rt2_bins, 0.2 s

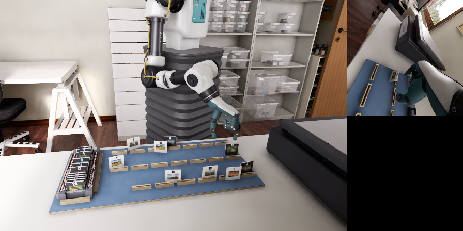R 453 -245 89, 16 -19 -97, 76 65 0, 36, tips 15 12 125, 15 81 126, 7 43 74, -10 40 66, -21 39 60. Base. Camera 857 -844 460, -69 61 -39, 66 75 2

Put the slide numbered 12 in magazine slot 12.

0 134 145 125 126 127 154 160 128 128 128 128 128 128 128 128 128 128 128 128 128 128 128 128 128 128
